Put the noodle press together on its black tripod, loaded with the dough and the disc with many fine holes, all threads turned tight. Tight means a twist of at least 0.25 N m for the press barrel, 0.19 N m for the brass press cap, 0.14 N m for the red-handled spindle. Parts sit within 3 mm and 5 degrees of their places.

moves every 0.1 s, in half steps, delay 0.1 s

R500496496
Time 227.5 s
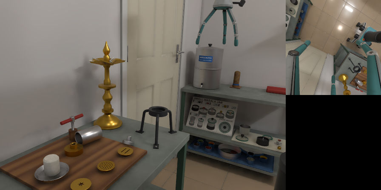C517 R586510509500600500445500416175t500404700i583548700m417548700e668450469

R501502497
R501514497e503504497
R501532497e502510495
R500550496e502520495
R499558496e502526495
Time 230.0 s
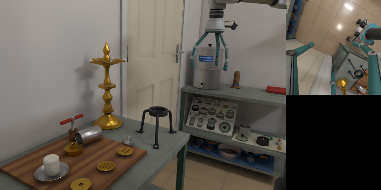C517 R574535497500600500444500417149t500419700i570540700m430540700e662470472

R386538378500514500500t500511500i490495500m510495500
R386542378500516500500t500511500i491494500m510494500e372632547
R386542378501516502500t500511500i491494500m509494500e366598537
R386542378500516500500t500511500i490494500m510494500e366562531
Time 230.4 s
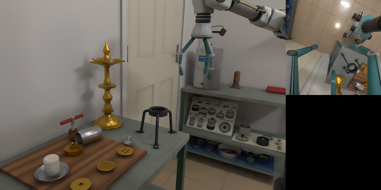C517 R556542477501600500437501422120t500434700i557534700m442534700e643493483

R386544378500516500500t500511500i490494500m510494500e363530525
R386546378498514501500t500511500i490494500m510494500e365516518
R388548377499514503500t500512500i490494500m510494500e361508509
R390548378501514502500t500512500i490494500m510494500e360512501
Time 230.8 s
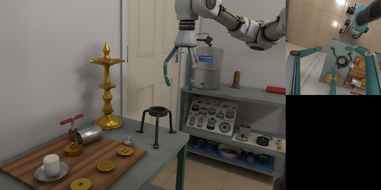C517 R537550457501600500431501428091t500448700i545526700m455526700e619502487

R390550378501516502500t500511500i490494500m510494500e356506491
R389552381501516502500t500506499i492496499m508496499e356514480
R389554381499516503500t500520495i474485493m526485493
R390556383498516501500t500501500i498499500m502499500
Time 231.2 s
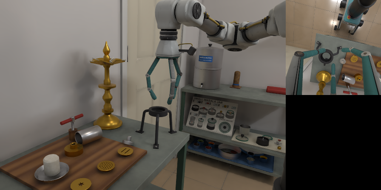C517 R521557440501600501425501433066t500461700i535520700m465520700e593503486

R391556380498514501500
R392558382501514502500
R394560381501514502500
R394566383501514502500
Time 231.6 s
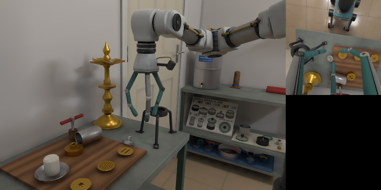C517 R500568419501600500419501441058t500464699i530517699m470517699e569511476

R396570387501514502500
R403574393
R414574405499506503500
R437564430
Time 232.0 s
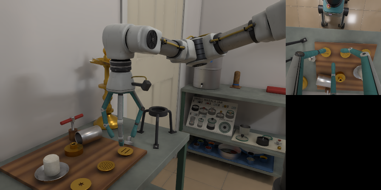C517 R485578402501600500415501447060t500463700i531518700m469518700e550518460

R461552457
R483530479
R494516490
R500504494501500502500
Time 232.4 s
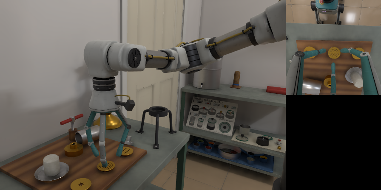C517 R474589391501600500414501448060t500463700i531518700m469518700e543522451

hold
hold
hold
hold
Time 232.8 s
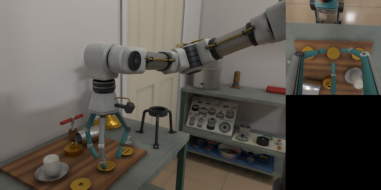C517 R474590391500600500414500448060t500463700i531518700m469518700e543523451

hold
R501496497
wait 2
R501514497
R501528497e504506499
R501528497
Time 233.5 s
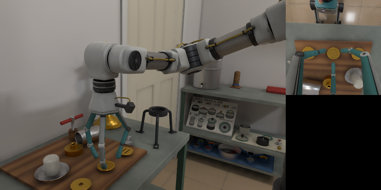C517 R474590391500600500414500448060t500463700i531518700m469518700e543523451

hold
hold
hold
hold
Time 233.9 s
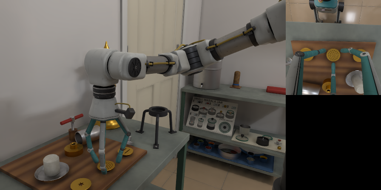C517 R474594391500600500414500448060t500463700i531518700m469518700e544524451

Rt500505500i496498500m504498500
hold
Rt500505500i496497500m504498500
Rt500505500i496497500m504497500
Rt500505500i496497500m504497500
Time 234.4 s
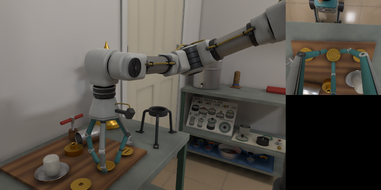C517 R474594391500600500414500448050t500469700i527515700m473516700e544524451

Rt500505500i495498500m504497500
Rt500503499i495498499m505498499
Rt500507498i491495497m509495497
Rm509495497
Rt500507499i491495498m509495498
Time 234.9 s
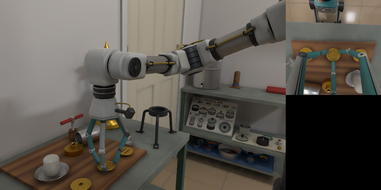C517 R474593391500600500414500448043t500473699i524514699m476514700e543524451

Rt500507499i490494498m510494498
Rt500508498i489494497m511494497
Rt500509497i487493496m513493496
Rt500510497i486492496m514492496
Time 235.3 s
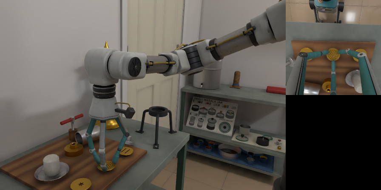C517 R474593391500600500414500448038t500475699i522513699m478513699e543524451

Rt500511497i484491495m516491495
Rt500513497i483490495m517490495
Rt500514496i481489494m519489494
Rt500515496i480488493m520489493
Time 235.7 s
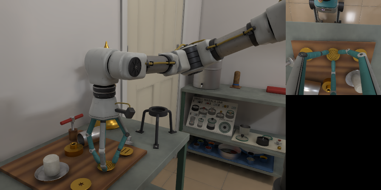C517 R474593391500600500414500448038t500475698i522513699m478513699e544524451

Rt500516496i479488493m521488493
Rt500517495i477487492m523487492
hold
hold
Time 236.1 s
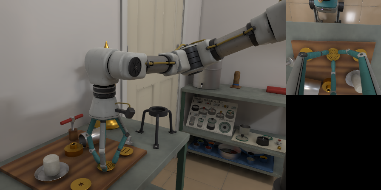C517 R474593391500600500414500448038t500475698i522513699m478513699e544524451

hold
hold
hold
hold
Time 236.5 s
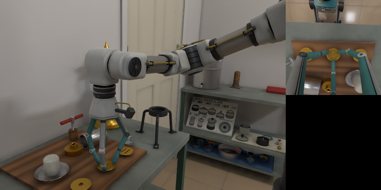C517 R474593391500600500414500448038t500475698i522513699m478513699e544524451

hold
hold
hold
R503484501
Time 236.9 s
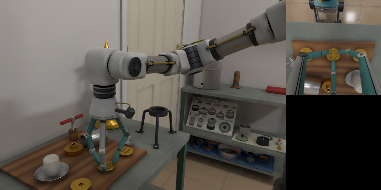C517 R474593391500600500414500448038t500475698i522513699m478513699e544524451

R507466508
R524440531
R542424556
R560416586
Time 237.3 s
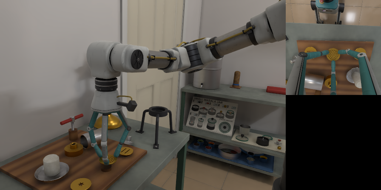C517 R476587394500600500414500448038t500475698i522513699m477513699e544522453

R574414604
R581418616
R585422621
R587428624e614450585
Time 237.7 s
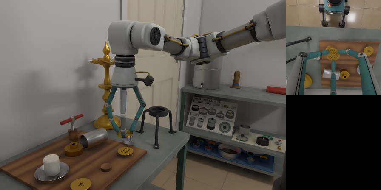C517 R488574411499600500414499448038t500475698i522513699m477513699e556516467

R587432624e622448578
R590440626
R590446627
R588464622
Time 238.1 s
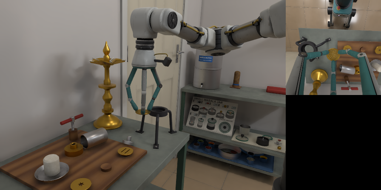C517 R502563432499600500414499448038t500475698i522513699m477513699e576508480

R579484610
R558506580
R535520549
R515518522
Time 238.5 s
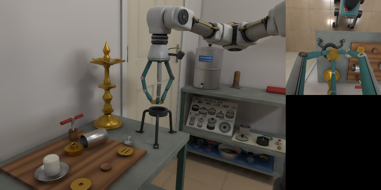C517 R514561449500600500414499448038t500475698i522513699m477513699e596503486

R507512506
hold
hold
hold
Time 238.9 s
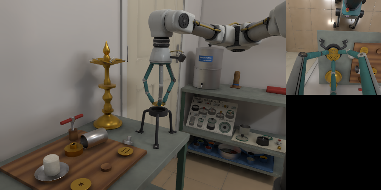C517 R516564452500600500414500448038t500475698i522513699m477513699e599504487

R499508498
R499518498
R499526498
R499528496
R500520496
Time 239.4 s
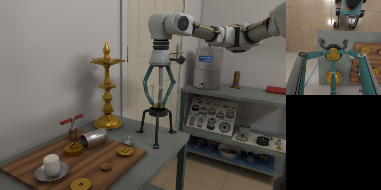C517 R515566452500600500414500448038t500475698i522513699m477513699e599505486

hold
hold
hold
hold
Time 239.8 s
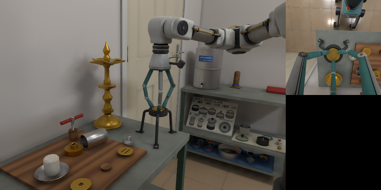C517 R515569452500600500414500448038t500475698i522513699m477513699e599506486

Rt500487502i508505500m492505500
hold
Rt500487502
Rt500486501i509505500m491505500
Rt500486501i505502500m496502500
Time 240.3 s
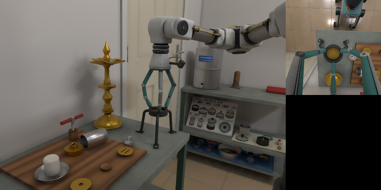C517 R515569452500600500414500448058t500463700i529517699m470517699e599506486

Rt500486501i503501501
Rt500489500i500500501m500500501
Rt500491499
Rt500492499
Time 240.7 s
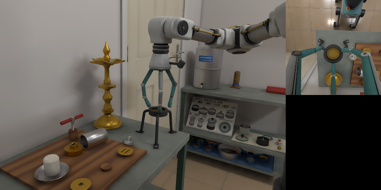C517 R515569452500600500414500448074t500447701i533519700m467519699e599506486

Rt500493499
Rt500496499
hold
hold
R496482495498502501500
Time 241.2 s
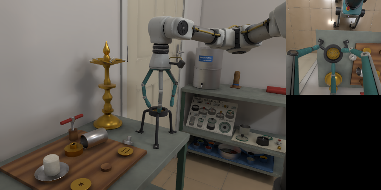C517 R515569452500600500414500448080t500437700i533519700m467519700e599506486

R486464493499506503500
R459448484497524508500
R429444473493546514500
R395458460487568520500e440504490
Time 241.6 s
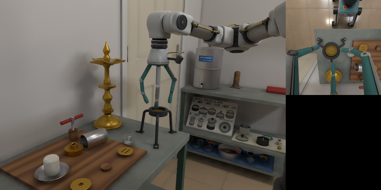C517 R511564451498600499411497455080t500437699i533519700m467519700e598505486

R370474451482584525500
R357496446476594525500
R352514443469598525500
R355532444465598525500
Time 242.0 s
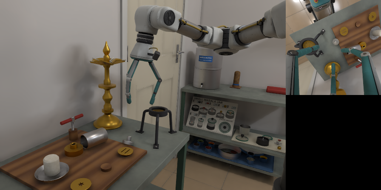C517 R493560444485599494401485494080t500437699i533519700m467519700e586507483

R357546446462594524500
R372562450463584519500
R390574458467568515500
R425570470478544511500
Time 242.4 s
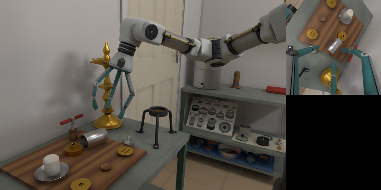C517 R466568434467593486418479553080t500437699i533519700m467519700e575518476

R456558483490524506500
R482536492
hold
hold
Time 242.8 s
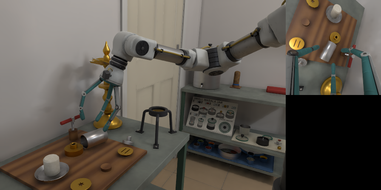C517 R457577431462591484428481566080t500437699i533519700m467519700e571526470

hold
R501498497
hold
R499508498
R496526500e504504499
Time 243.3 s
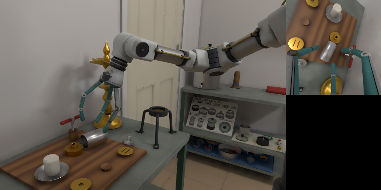C517 R457577431461591484428480566080t500437699i533519700m467519700e571527470

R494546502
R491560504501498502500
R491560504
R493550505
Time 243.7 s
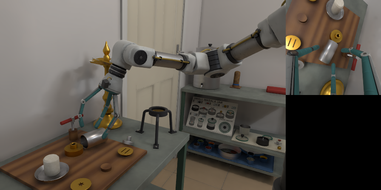C517 R456585432461591484427480566080t500437699i533519700m467519700e572528469

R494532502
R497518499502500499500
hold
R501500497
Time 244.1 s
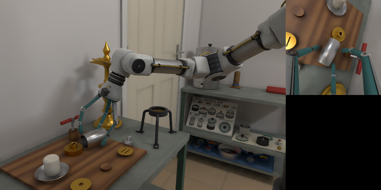C517 R455591432461591485427480566080t500437699i533519700m467519700e572531468

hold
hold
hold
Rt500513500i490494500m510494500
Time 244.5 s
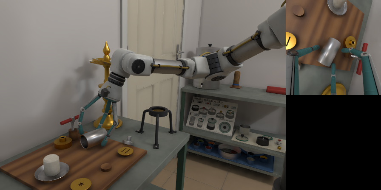C517 R455591432461591485427480565080t500437699i533519700m467519700e572531467

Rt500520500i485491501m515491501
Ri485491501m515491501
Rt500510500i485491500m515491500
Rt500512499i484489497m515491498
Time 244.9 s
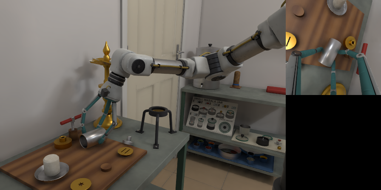C517 R455591432461591485427480565050t500453700i520513701m480512701e572531467

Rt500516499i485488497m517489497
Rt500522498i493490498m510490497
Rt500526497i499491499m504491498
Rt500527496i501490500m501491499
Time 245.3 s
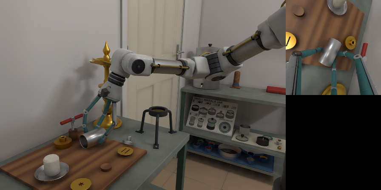C517 R455591432461591485427480565041t500454700i513512702m488511702e572531467

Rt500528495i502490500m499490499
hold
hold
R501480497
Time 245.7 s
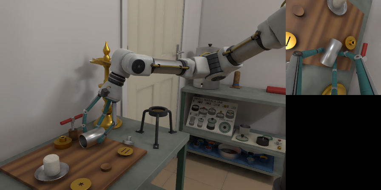C517 R455591432461591485427480565042t500457700i514515703m487514703e572531467

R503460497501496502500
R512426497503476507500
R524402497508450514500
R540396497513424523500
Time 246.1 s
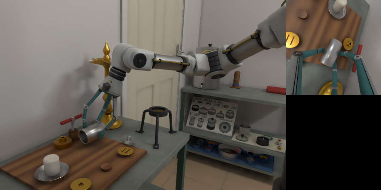C517 R456584432460590483423477560043t500458700i515515703m487514703e572529469

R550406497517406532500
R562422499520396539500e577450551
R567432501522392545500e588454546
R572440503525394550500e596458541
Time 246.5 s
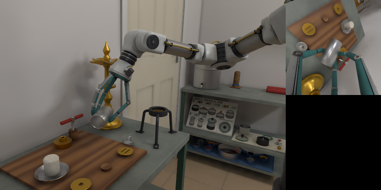C517 R464569431457585470410458512043t500458700i515515703m487514703e581521477

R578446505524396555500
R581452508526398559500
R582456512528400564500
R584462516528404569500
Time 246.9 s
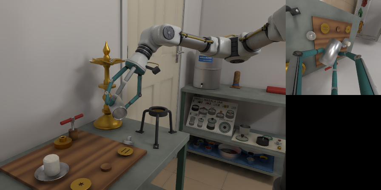C517 R477560432454576454437436457043t500458700i515515703m487514703e598515483

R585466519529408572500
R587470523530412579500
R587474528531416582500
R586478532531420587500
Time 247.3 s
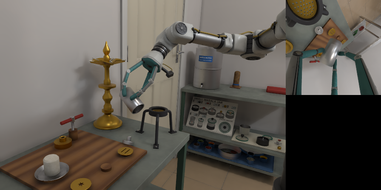C517 R491554435451564441496431428043t500458700i515515703m487514703e615512485

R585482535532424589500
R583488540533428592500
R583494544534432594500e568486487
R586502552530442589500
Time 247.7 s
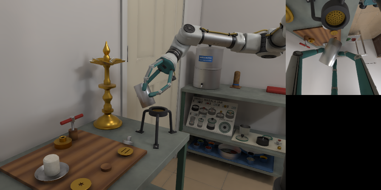C517 R503551440450552431550453428043t500458700i515515703m487514703e630509483

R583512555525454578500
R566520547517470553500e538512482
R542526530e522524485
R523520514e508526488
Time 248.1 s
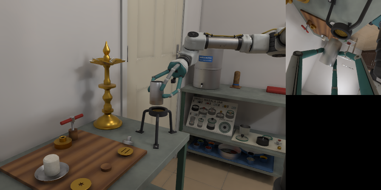C517 R517553449450540423582495443043t500458699i515516703m487514703e640507481

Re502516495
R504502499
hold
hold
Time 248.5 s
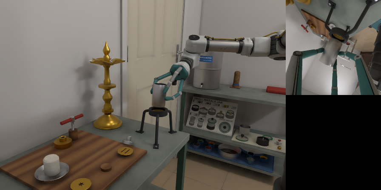C517 R519555450450539423583498445043t500458699i515516703m487514703e641510479

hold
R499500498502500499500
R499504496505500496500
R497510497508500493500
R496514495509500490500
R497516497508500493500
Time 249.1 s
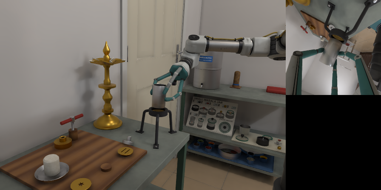C517 R519557450451542424583497445043t500458699i515516703m487514703e641511480

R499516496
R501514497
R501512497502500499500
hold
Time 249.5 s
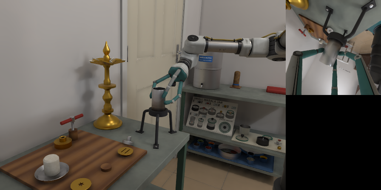C517 R518560450452546425583496445043t500458699i515516703m487514703e640512480

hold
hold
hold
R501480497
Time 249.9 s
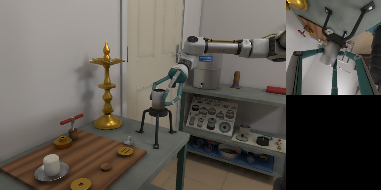C517 R518561450453546425583496445043t500458699i515516703m487514703e640512480

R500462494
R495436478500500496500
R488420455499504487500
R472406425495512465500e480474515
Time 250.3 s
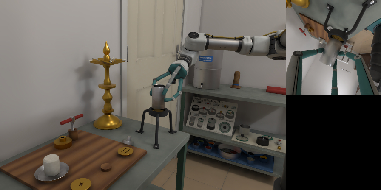C517 R518557450453546425583495445043t500458699i515516703m487514703e640510480

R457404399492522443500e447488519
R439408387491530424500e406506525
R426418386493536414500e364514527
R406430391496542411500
